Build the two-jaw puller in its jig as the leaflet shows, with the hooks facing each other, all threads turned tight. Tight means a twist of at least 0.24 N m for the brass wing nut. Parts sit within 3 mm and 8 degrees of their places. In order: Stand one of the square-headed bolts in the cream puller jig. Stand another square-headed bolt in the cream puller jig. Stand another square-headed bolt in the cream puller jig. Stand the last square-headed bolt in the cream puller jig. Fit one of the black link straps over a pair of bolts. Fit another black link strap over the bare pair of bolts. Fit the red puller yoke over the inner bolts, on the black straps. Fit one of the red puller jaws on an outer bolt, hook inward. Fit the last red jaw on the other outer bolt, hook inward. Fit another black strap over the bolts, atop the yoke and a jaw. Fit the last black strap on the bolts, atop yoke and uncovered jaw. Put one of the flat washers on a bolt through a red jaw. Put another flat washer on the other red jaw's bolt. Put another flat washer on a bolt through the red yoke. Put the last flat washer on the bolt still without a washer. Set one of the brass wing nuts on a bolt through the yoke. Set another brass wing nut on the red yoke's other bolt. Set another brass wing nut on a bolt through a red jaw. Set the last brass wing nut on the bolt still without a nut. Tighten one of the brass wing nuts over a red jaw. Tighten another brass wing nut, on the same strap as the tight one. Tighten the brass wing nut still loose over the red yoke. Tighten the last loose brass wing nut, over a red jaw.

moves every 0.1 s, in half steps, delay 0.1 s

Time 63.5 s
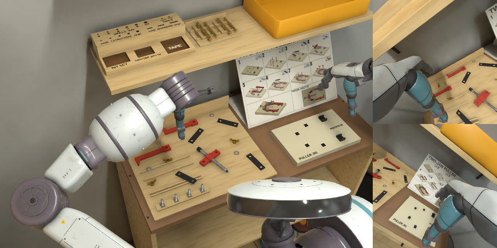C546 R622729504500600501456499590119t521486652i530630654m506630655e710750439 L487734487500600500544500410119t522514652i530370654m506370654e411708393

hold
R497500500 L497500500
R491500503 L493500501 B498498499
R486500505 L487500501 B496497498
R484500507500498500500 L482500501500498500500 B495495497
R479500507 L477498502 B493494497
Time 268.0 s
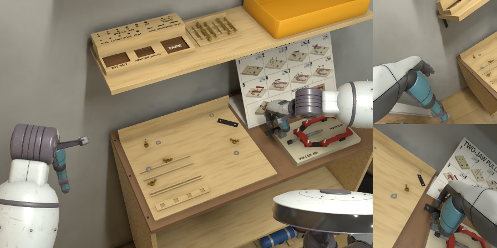C546 R586773514500600500454500589006t524538634i527574636m509556578e709717457 L414714426500600500539500408119t522514652i530370654m506370654e414725309

R598500547500464506500e576544432
R594502545501468504500
R570514535500476503500
R539524520500486503500
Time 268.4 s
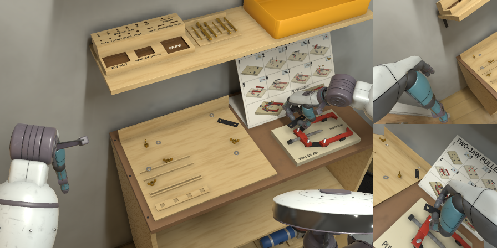C546 R605774523497600500435498576006t524538634i527574636m509556578e722725445 L414714426500600500539500408119t522514652i530370654m506370654e414724308

R515518510
R504508501
hold
hold
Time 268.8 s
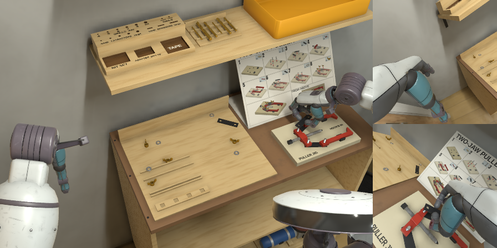C546 R607777524496600500433497574006t524538634i527574636m509556578e723726443 L414714426500600500539500408119t522514652i530370654m506370654e414724308

R500506500500498500500
R500514500
R501516499500498500500
R501514499
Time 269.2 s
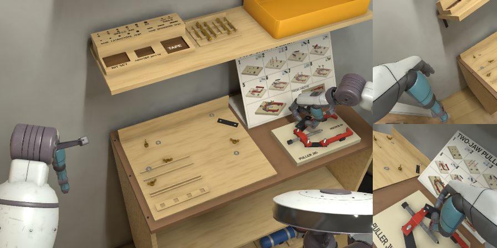C546 R607779524496600500432497573006t524538634i527574636m509556578e723727443 L414714426500600500539500408119t522514652i530370654m506370654e414724308

hold
hold
R500500500
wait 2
R499500501
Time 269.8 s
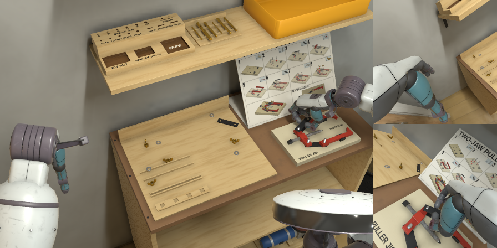C546 R607780524496600500432497573006t524538634i527574636m509556578e723727443 L414714426500600500539500408119t522514652i530370654m506370654e414724308

R497500503
R496500504
R496500504
hold
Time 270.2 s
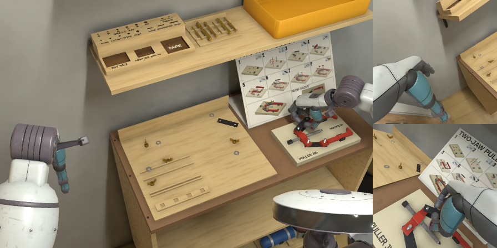C546 R606780525496600500432497573006t524538634i527573636m509556578e723727444 L414714426500600500539500408119t522514652i530370654m506370654e414724308

hold
R500500500
R503500497
R504500496
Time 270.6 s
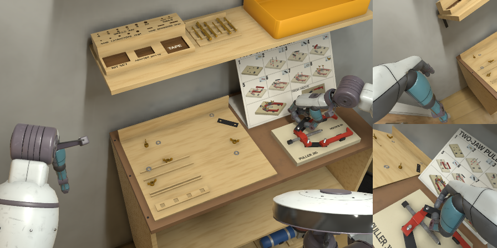C546 R606780525496600500432497573006t524538634i527573636m509556578e723727444 L414714426500600500539500408119t522514652i530370654m506370654e414724308

R504498496
R506498494
R506500494
hold
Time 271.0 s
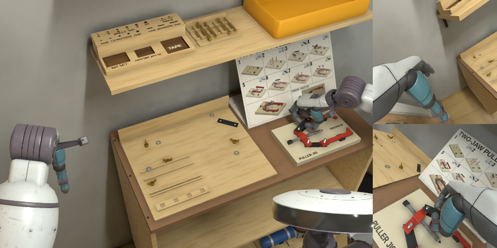C546 R607780524496600500432497573006t525538634i527574636m509556578e724728443 L414714426500600500539500408119t522514652i530370654m506370654e414724308

hold
R499500501
R497500503
R497500503
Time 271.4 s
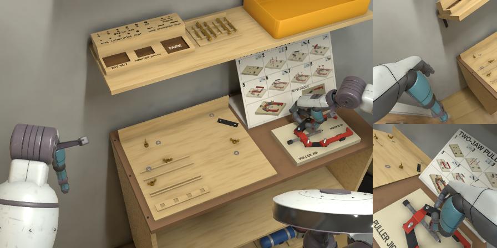C546 R607780524496600500432497573006t524538634i527574636m509556578e724728443 L414714426500600500539500408119t522514652i530370654m506370654e414724308

R497500503
hold
Rt502512494i501491496
hold
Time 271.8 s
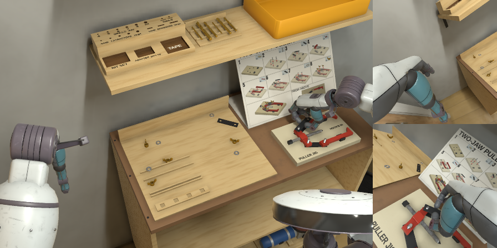C546 R607780524496600500432497573006t524538634i527574636m509556578e723728443 L414714426500600500539500408119t522514652i530370654m506370654e414724308

hold
R500506500
R500510500
R500508500
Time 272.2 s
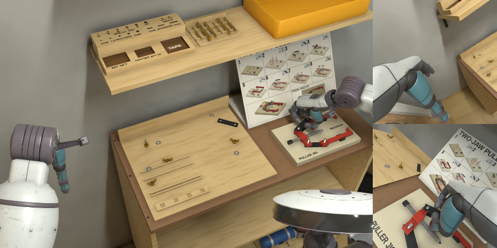C546 R607781524496600500432497573006t524539633i526574636m509556578e723728443 L414714426500600500539500408119t522514652i530370654m506370654e414724308

hold
hold
R500506500
R500512500
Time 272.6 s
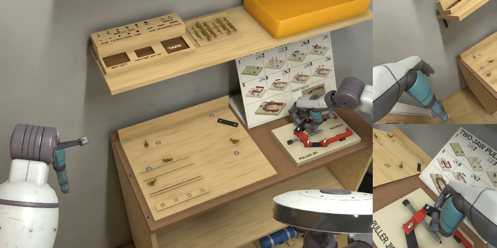C546 R607782524496600500432497573006t524539633i526574636m509556578e723728443 L414714426500600500539500408119t522514652i530370654m506370654e414724308

R500510500
R500504500
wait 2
Rt501506498i501495498
Rt500501500i500499500
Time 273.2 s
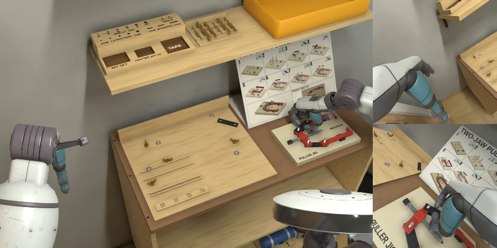C546 R607783524496600500432497573006t524539633i527574636m509556578e723728443 L414714426500600500539500408119t522514652i530370654m506370654e414724308

Rt500499500i500501500
hold
Rt500498500i500502500
Rt500498500i500502500
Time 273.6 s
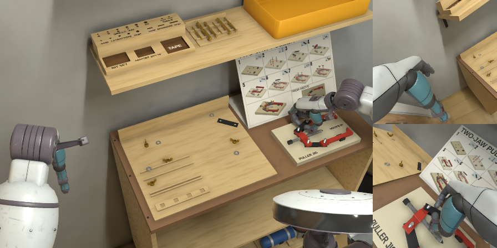C546 R607783524496600500432497573008t524538633i526575636m509556578e723728443 L414714426500600500539500408119t522514652i530370654m506370654e414724308

Rt500495500i499506500m500500502
Rt500496500i499506499m500499507
Rt500499500
Rm500500507
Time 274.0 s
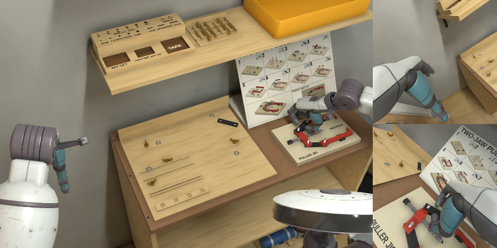C546 R607783524496600500432497573014t524534633i526581636m509555585e723728443 L414714426500600500539500408119t522514652i530370654m506370654e414724308

R500492500m500500507
R500476500m500499506
R500460500m500499505e499486499
R500450500e497480500
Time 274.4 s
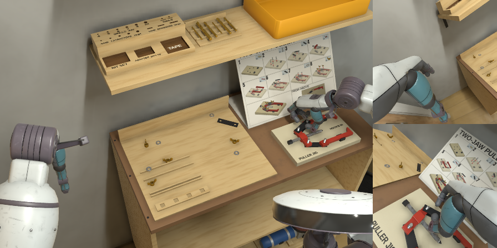C546 R607777524496600500432497573013t524535633i526582635m509554592e723727443 L414714426500600500539500408119t522514652i530370654m506370654e414724308

R500458500e500490500
R500480500e500498500
hold
hold
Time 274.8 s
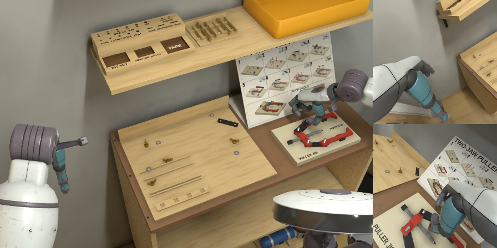C546 R607773524496600500432497573013t524535633i526582635m509554592e723726443 L414714426500600500539500408119t522514652i530370654m506370654e414724308

hold
R472496491500508500500t500499500
R445494481500518500500
R418496470501526499500e457472545
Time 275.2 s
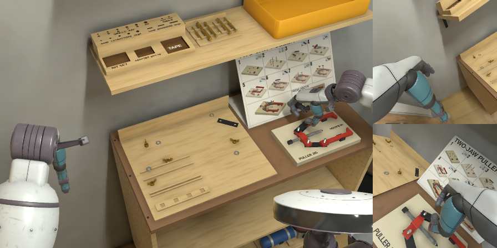C546 R601773522496600500437497577013t524534633i526582635m509554592e721724446 L414714426500600500539500408119t522514652i530370654m506370654e414724308

R403498466501530499500e443460556
R393498462501532499500e425456567
R393500462501534499500e411456572
R393502462501534499500e398454573
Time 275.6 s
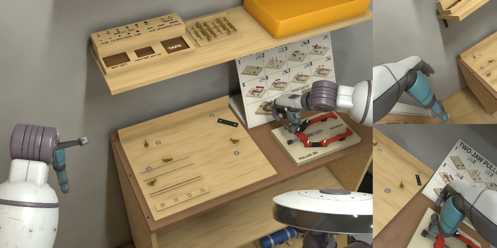C546 R577773513497600501460498592014t524534633i526582635m509554592e705715460 L414714426500600500539500408119t522514652i530370654m506370654e414725309

R395500463503534500500e387454570
R395498463503534497500e374456569
R394498466503534497500e366456563
R400500480501534499500e359460553
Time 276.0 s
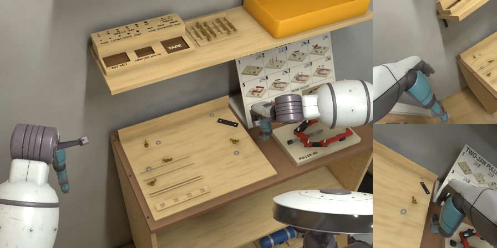C546 R555772506498600504484496599014t524534633i526582635m509554592e679706474 L414714426500600500539500408119t522514652i530370654m506370654e414724309

R409502501501536499500
R426502533501538499500
R445502561501538499500e398490524
R466500589501538499500e419498517
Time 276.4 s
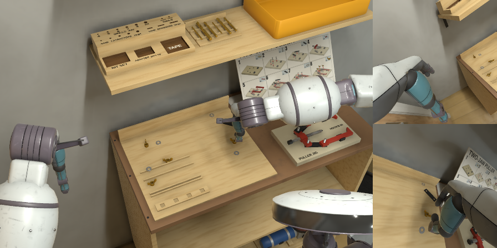C546 R540772515500600504513496599014t524534633i526582635m509554592e653702482 L414714426500600500539500408119t522514652i530370654m506370654e414724308

R480500603503536497500e432502513
R487504607501532499500e439510512
R489508600503530500500e443514510
R495530566503520500500e459518509
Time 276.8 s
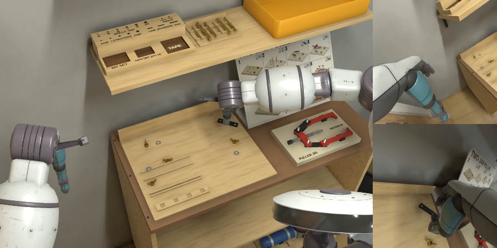C546 R537773535501600504534496594014t524534633i526582635m509554593e639704484 L414714426500600500539500408119t522514652i530370654m506370654e414725309

R498544530e480522508
R503532509503502500500
hold
hold
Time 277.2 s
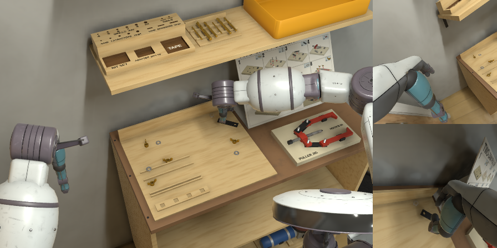C546 R537780538502600504538495592014t524534633i526582635m509554593e637707485 L414714426500600500539500408119t522514652i530370654m506370654e414724308

hold
R501522499
R501542499
R501548499
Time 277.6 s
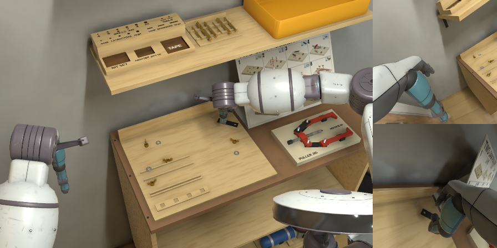C546 R537784538502600505538495592014t524534633i526582635m509554593e637709486 L414714426500600500539500408119t522514652i530370654m506370654e414724308

R500538500
R501528499e494510503
R501520499e497500500
Re500500500
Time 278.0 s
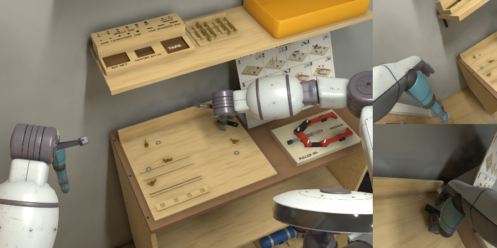C546 R537790538502600505538495592014t524534633i526582635m509554593e636712487 L414714426500600500539500408119t522514652i530370654m506370654e414724308

hold
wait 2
Rt500502500i500498500
Rt500505500i501495500
hold
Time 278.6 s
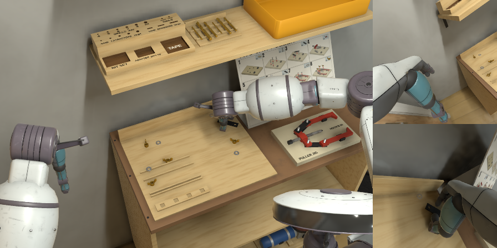C546 R537790538502600505538495592011t524536633i526580635m509554593e636712487 L414714426500600500539500408119t522514652i530370654m506370654e414724308

Ri501495500
Ri500495500
Ri500495500
Rt500497500i500499500
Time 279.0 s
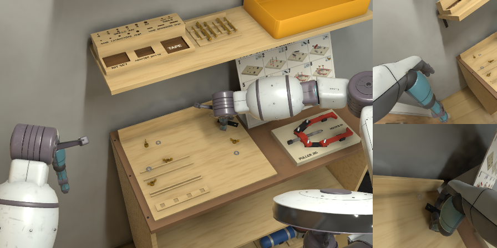C546 R537790538502600505538495592006t524539633i527575636m509554593e636712487 L414714426500600500539500408119t522514652i530370654m506370654e414724308

Rt501502498i501497498m500500499
Rt501506497i501494496m500499496
Rt501507498i501493497
Rt501508498i501492497m500500496
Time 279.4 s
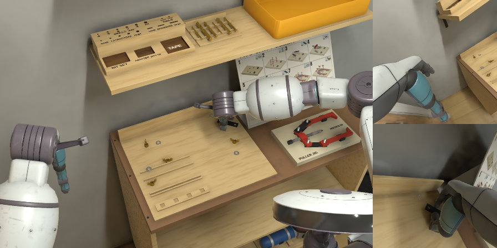C546 R537790538502600505538495592006t524538633i527574635m509554589e636712487 L414714426500600500539500408119t522514652i530370654m506370654e414724308

R500496500m500500496
R500490500t501509497i502490496m500500496
R499482501t501511496m500500496
R499476501t501512495i502489495m500500496
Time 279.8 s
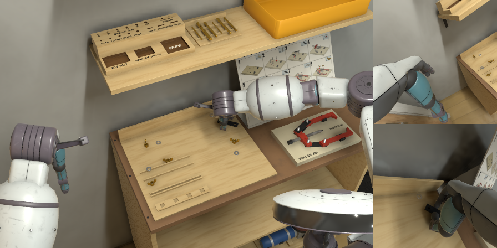C546 R537789538502600505538495592005t524538634i527573636m509554585e636711486 L414714426500600500539500408119t522514652i530370654m506370654e414724308

R500470500
R500470500m500500497
R500480500
Rm500501498
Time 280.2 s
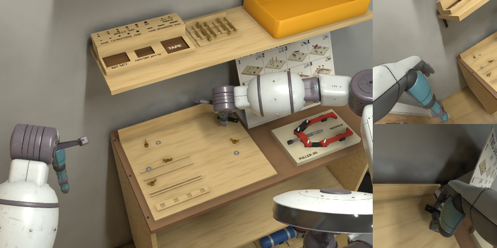C546 R537783538502600505538495592005t524538634i527573636m509554581e637709486 L414714426500600500539500408119t522514652i530370654m506370654e414724308

hold
Rm500502498
R499496499
R500472497e499482496
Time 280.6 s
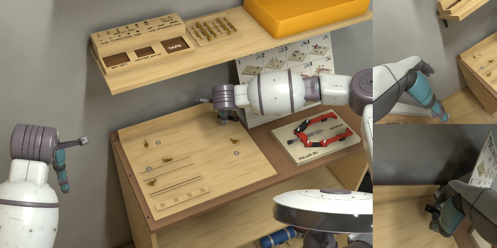C546 R537783538502600505538495592006t524538634i527573636m509556579e637709486 L414714426500600500539500408119t522514652i530370654m506370654e414724308

R500450492501498499500e503468492
R503450460500496500500e519470490
R508464425499494501500e530476491
R513482404500492500500e531484492
